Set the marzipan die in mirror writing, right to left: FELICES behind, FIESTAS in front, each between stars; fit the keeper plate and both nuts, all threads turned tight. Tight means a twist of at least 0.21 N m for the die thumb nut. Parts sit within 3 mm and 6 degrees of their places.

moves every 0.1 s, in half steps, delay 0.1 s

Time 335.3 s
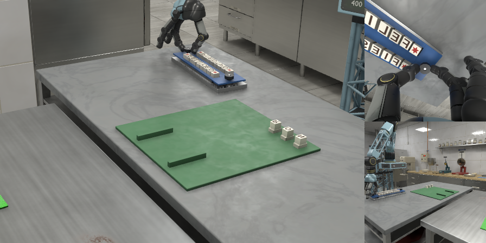C525 R506660756501600500426501567022t500476675i530599674m500521677r470602673e560501705

R500502498500598500500i500496502r500495502e491526446
R500502498500596500500r500495502
R500502498500592498500
R500502498500592498500r500496502
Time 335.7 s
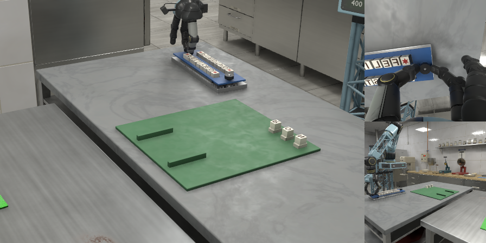C525 R507659756500600499488501599022t500476675i530595676m500521677r470597675e558507695

R500502498500590500500
R500502498500588500500e495538447
R500502498500588500500
R500502498500588498500
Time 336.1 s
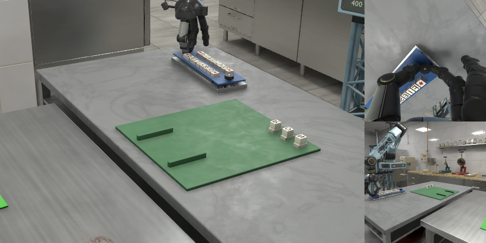C525 R507659756500600500553500585022t500476675i530595676m500521677r470594677e557514685

R500502498500588498500e495532464
R500502498500586500500
R500502498500584500500
R500502498500576500500e497530472
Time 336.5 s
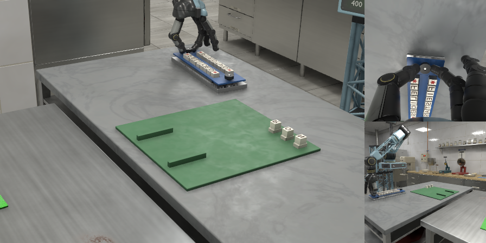C525 R507659755500600499594500535022t500476675i530595676m500521677r470594677e556519678

R500502498500546498500
hold
hold
R500502498500496500500t500516494m500474489
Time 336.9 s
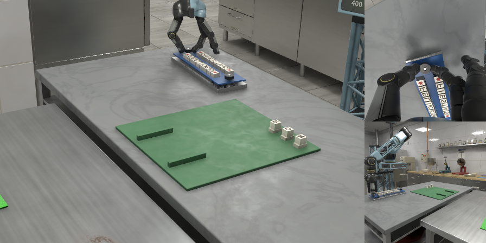C525 R507659755500600500599500515022t500476675i530595676m500521677r470594677e556522675

R500502498500486500500t500508498m500487496
R500500498500468500500t500499500m500500501
R500494498500442500500m500501500
R500490498500420500500
